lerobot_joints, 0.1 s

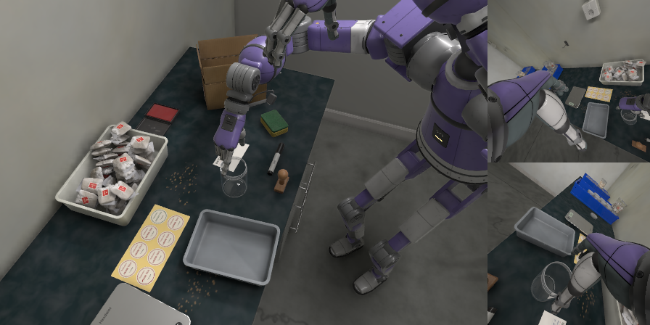R joints 84 60 -55 102 77 -61 -3, 546 -226 151, 0 0 -100, 77 63 0, 72, tips 15 -12 123, 15 106 124, 6 44 74, -10 40 66. L joints 161 1 -73 61 -94 107 -119, 479 -73 587, 0 0 -100, -100 0 0, 96, tips 15 12 123, 21 -106 124, 4 -106 125, -13 -107 122. Torso joints 401. Camera 767 318 901, -26 -55 -80, -90 43 -1
{"right_j1.pos": 84.2, "right_j2.pos": 59.9, "right_j3.pos": -55.1, "right_j4.pos": 102.4, "right_j5.pos": 76.9, "right_j6.pos": -60.7, "right_j7.pos": -3.4, "right_grip.pos": 75, "right_thumb_x.pos": 15.1, "right_thumb_y.pos": -12.3, "right_thumb_z.pos": 123.0, "right_index_x.pos": 15.3, "right_index_y.pos": 105.6, "right_index_z.pos": 123.7, "right_middle_x.pos": 6.0, "right_middle_y.pos": 43.6, "right_middle_z.pos": 74.2, "right_ring_x.pos": -10.0, "right_ring_y.pos": 40.1, "right_ring_z.pos": 65.8, "left_j1.pos": 160.7, "left_j2.pos": 0.7, "left_j3.pos": -73.1, "left_j4.pos": 61.2, "left_j5.pos": -93.7, "left_j6.pos": 107.3, "left_j7.pos": -119.2, "left_grip.pos": 100, "left_thumb_x.pos": 15.0, "left_thumb_y.pos": 12.0, "left_thumb_z.pos": 123.1, "left_index_x.pos": 21.1, "left_index_y.pos": -105.7, "left_index_z.pos": 124.2, "left_middle_x.pos": 4.0, "left_middle_y.pos": -106.2, "left_middle_z.pos": 125.3, "left_ring_x.pos": -12.5, "left_ring_y.pos": -106.9, "left_ring_z.pos": 121.5, "t1.pos": 401.0}

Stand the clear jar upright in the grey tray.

{"right_j1.pos": 84.0, "right_j2.pos": 59.3, "right_j3.pos": -55.3, "right_j4.pos": 101.9, "right_j5.pos": 76.4, "right_j6.pos": -60.2, "right_j7.pos": -3.8, "right_grip.pos": 75, "right_thumb_x.pos": 14.9, "right_thumb_y.pos": -12.0, "right_thumb_z.pos": 123.1, "right_index_x.pos": 15.6, "right_index_y.pos": 105.6, "right_index_z.pos": 124.2, "right_middle_x.pos": 6.0, "right_middle_y.pos": 43.5, "right_middle_z.pos": 74.1, "right_ring_x.pos": -10.0, "right_ring_y.pos": 39.7, "right_ring_z.pos": 66.3, "left_j1.pos": 160.7, "left_j2.pos": 0.6, "left_j3.pos": -73.1, "left_j4.pos": 61.2, "left_j5.pos": -93.7, "left_j6.pos": 107.3, "left_j7.pos": -119.2, "left_grip.pos": 100, "left_thumb_x.pos": 15.0, "left_thumb_y.pos": 12.0, "left_thumb_z.pos": 123.1, "left_index_x.pos": 21.1, "left_index_y.pos": -105.7, "left_index_z.pos": 124.2, "left_middle_x.pos": 4.0, "left_middle_y.pos": -106.2, "left_middle_z.pos": 125.3, "left_ring_x.pos": -12.5, "left_ring_y.pos": -106.9, "left_ring_z.pos": 121.5, "t1.pos": 401.0}
